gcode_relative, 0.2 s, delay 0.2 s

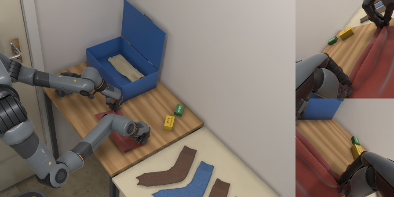R 604 -188 834, 5 0 -100, 97 23 5, 0, tips 17 38 124, 24 51 125, 6 49 126, -13 48 121. L 604 35 833, 3 -3 -100, -88 47 -4, 0, tips 16 -38 124, 24 -51 125, 6 -49 125, -13 -47 121. Base. Camera -69 -1134 2242, 42 57 -70, 84 -54 7

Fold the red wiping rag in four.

T1 G91 G1 X0.0 Y0.3 Z-0.6
